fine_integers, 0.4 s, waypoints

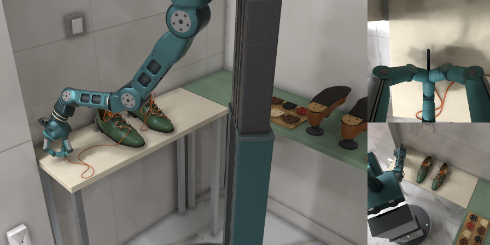R 554 -171 23, 0 0 -100, -93 -36 0, 0, tips 0 -7 138, 7 4 138, -7 4 136. Base. Camera 148 1215 934, -4 -87 -49, -100 5 -1
55372,-17052,2289,-25900,17760,20,0,0,-738,13774,669,387,13758,-663,383,13618,0,0,0

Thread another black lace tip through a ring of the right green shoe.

55393,-17065,3900,-25903,17746,-10,0,0,17,13259,-280,-163,13009,36,-17,13017,-12,0,3
